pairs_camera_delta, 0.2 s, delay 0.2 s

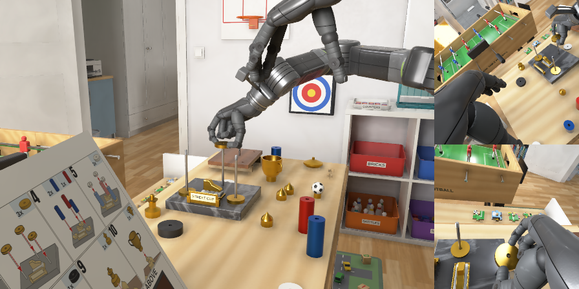R 12 8 980, -27 96 1, -68 -20 71, 21, tips 17 22 107, 17 71 108, 6 45 64, -10 42 58, -22 41 52. L 121 -104 578, 8 93 36, 84 13 -52, 96, tips 15 12 123, 21 -106 124, 4 -106 125, -13 -107 122, -28 -104 102. Base. Camera 1125, 0 -97 -25

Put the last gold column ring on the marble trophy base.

R: position x=+0 y=+31 z=+9 grip=-15 thumb thumb_x=+0 thumb_y=+3 thumb_z=-1 index index_x=+1 index_y=-5 index_z=-1 middle middle_x=+0 middle_y=+0 middle_z=+0 ring ring_x=+0 ring_y=+0 ring_z=+0 little little_x=+0 little_y=+0 little_z=+0 | L: position x=+0 y=+0 z=+0 | base forward=+0 left=+0 turn_left=+0.0
